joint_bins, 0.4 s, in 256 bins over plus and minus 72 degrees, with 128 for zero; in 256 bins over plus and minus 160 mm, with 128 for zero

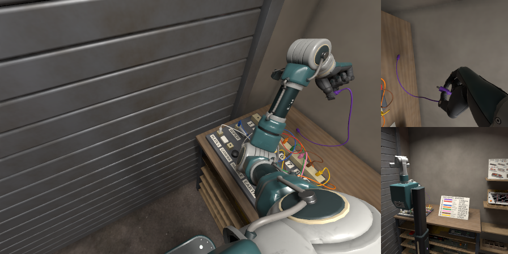R joints 33 23 41 107 -54 -98 -34, 286 -629 1187, -66 -34 -67, 45 -89 1, 1, tips 18 35 106, 19 57 107, 7 46 63, -10 43 56, -22 42 51. Torso joints 827. Base. Head -25 52. Camera 121 -37 1542, 56 -26 -79, -42 -91 0

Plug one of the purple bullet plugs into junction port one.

122 123 129 132 128 130 129 0 127 120 132 126 134 132 128 128 127 128 128 128 128 128 128 128 128 128 128 128 128
